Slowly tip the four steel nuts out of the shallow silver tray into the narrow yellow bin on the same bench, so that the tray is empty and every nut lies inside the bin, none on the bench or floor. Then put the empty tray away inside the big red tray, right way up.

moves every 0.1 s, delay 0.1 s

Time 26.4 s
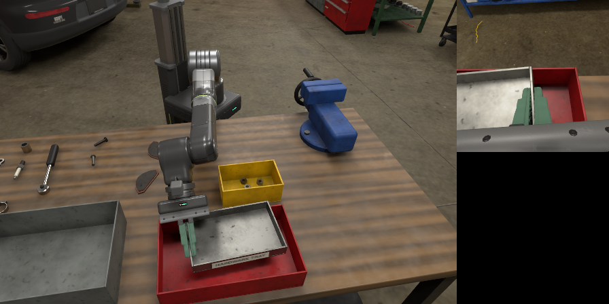C541 R480661343517567428403499477004e481609477

R500522500
R500528500500501498500
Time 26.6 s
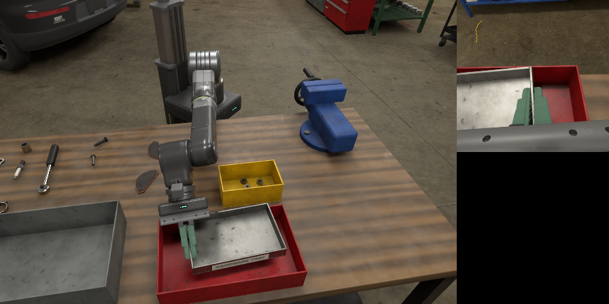C541 R480664342517567428403499477004e481610477

R500528501
R500524501
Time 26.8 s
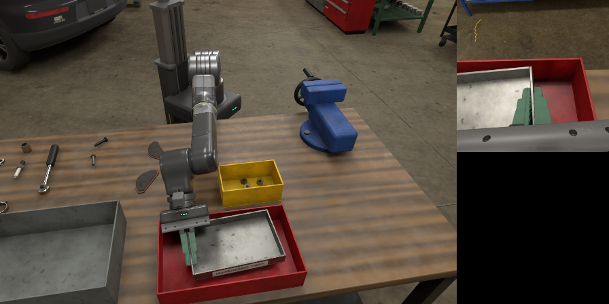C541 R480671342517567428403500477004e481613476

R500518501
R500512501
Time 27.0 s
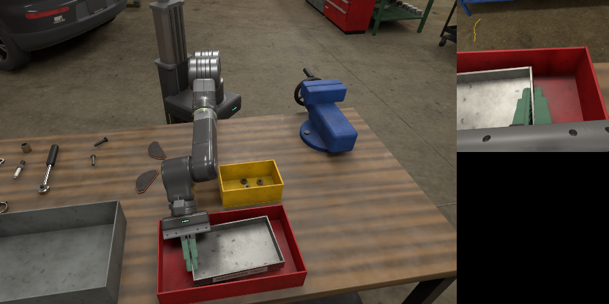C541 R480677342517567427403500478004e481615475

R500508502
R500504502
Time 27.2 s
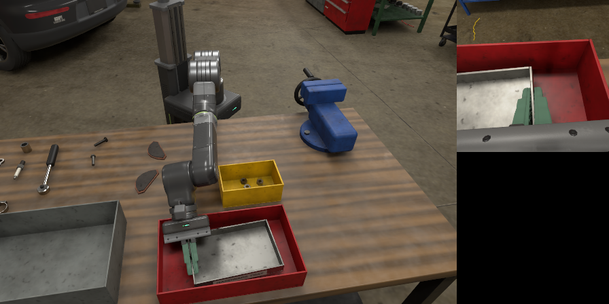C541 R480680342517567427403500477004e481617474

R500500502
hold
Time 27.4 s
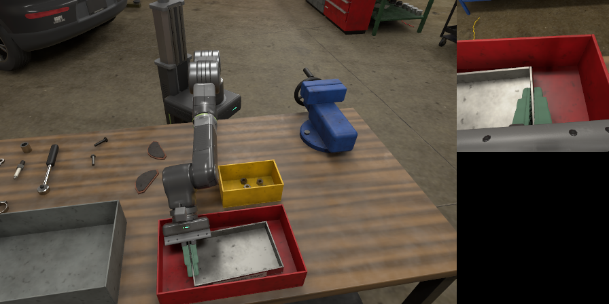C541 R480681342517567427403500477004e481618474

hold
R500499502500500501520
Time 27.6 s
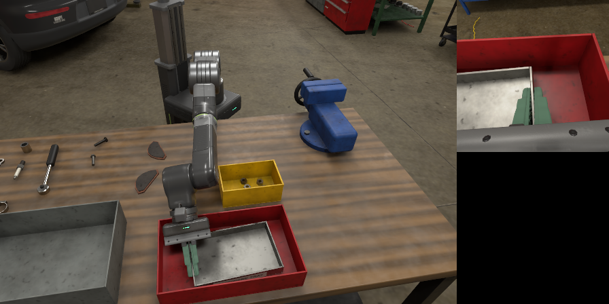C541 R480681342517567428403500477004e481618474

hold
hold
